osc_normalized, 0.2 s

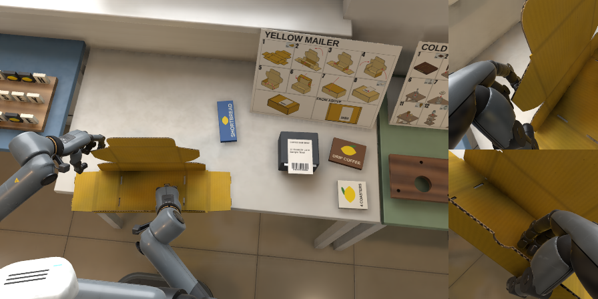R 394 -34 18, -1 7 -100, 98 20 0, 45, tips 16 14 123, 26 76 124, 6 74 123, -15 69 121. L 480 175 151, -17 -19 -97, -93 36 9, 27, tips 17 -16 108, 27 -76 109, 6 -43 75, -13 -40 67. Base. Camera 88 -239 1298, 37 3 -93, 10 -99 1

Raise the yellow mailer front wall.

[0.000, 0.000, 0.000, 0.000, 0.000, 0.000, 0.11, 0.000, 0.000, 0.000, 0.000, 0.000, 0.000, 0.000, 0.000, 0.000, 0.000, 0.000, 0.000, 0.255, 0.014, -0.035, 0.015, -0.007, -0.015, 0.44, 0.000, 0.000, 0.000, -0.001, -0.009, 0.006, 0.000, 0.000, 0.000, 0.000, 0.000, 0.000, 0.000, 0.000, 0.000]
